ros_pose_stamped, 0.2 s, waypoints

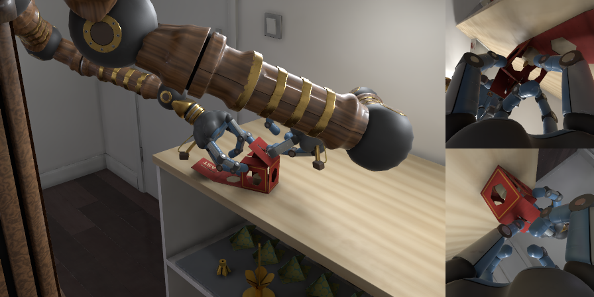R 635 -17 116, -28 77 -57, -20 54 82, 14, tips 0 0 178, 34 0 132, 0 34 132, -34 0 132. L 600 31 76, 34 -78 -53, -20 48 -85, 5, tips 0 50 179, 47 0 179, 0 25 123, -49 0 180. Base. Camera -297 -961 725, 57 71 -42, 77 -64 -2
right_pose: {position: {x: 0.6351, y: -0.0173, z: 0.1159}, orientation: {x: 0.156, y: -0.873, z: -0.455, w: 0.081}}
right_gripper: {position: 0.0140}
right_thumb: {thumb_x: 0.0000, thumb_y: 0.0005, thumb_z: 0.1784}
right_index: {index_x: 0.0339, index_y: 0.0003, index_z: 0.1323}
right_middle: {middle_x: -0.0001, middle_y: 0.0341, middle_z: 0.1318}
right_ring: {ring_x: -0.0343, ring_y: 0.0001, ring_z: 0.1319}
left_pose: {position: {x: 0.5997, y: 0.0308, z: 0.0761}, orientation: {x: -0.174, y: 0.856, z: -0.477, w: 0.099}}
left_gripper: {position: 0.0048}
left_thumb: {thumb_x: 0.0000, thumb_y: 0.0497, thumb_z: 0.1791}
left_index: {index_x: 0.0471, index_y: -0.0002, index_z: 0.1792}
left_middle: {middle_x: 0.0000, middle_y: 0.0253, middle_z: 0.1233}
left_ring: {ring_x: -0.0487, ring_y: 0.0003, ring_z: 0.1796}
base: {forward: 0.0000, left: 0.0000, turn_left: 0.000}

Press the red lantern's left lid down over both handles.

right_pose: {position: {x: 0.6352, y: -0.0175, z: 0.1160}, orientation: {x: 0.160, y: -0.874, z: -0.452, w: 0.083}}
right_gripper: {position: 0.0150}
right_thumb: {thumb_x: 0.0000, thumb_y: -0.0010, thumb_z: 0.1790}
right_index: {index_x: 0.0349, index_y: 0.0003, index_z: 0.1328}
right_middle: {middle_x: 0.0001, middle_y: 0.0349, middle_z: 0.1333}
right_ring: {ring_x: -0.0341, ring_y: 0.0001, ring_z: 0.1326}
left_pose: {position: {x: 0.5988, y: 0.0304, z: 0.0769}, orientation: {x: -0.173, y: 0.856, z: -0.477, w: 0.098}}
left_gripper: {position: 0.0054}
left_thumb: {thumb_x: 0.0000, thumb_y: 0.0496, thumb_z: 0.1791}
left_index: {index_x: 0.0414, index_y: 0.0007, index_z: 0.1773}
left_middle: {middle_x: 0.0000, middle_y: 0.0251, middle_z: 0.1238}
left_ring: {ring_x: -0.0407, ring_y: -0.0007, ring_z: 0.1766}
base: {forward: 0.0002, left: 0.0006, turn_left: 0.000}
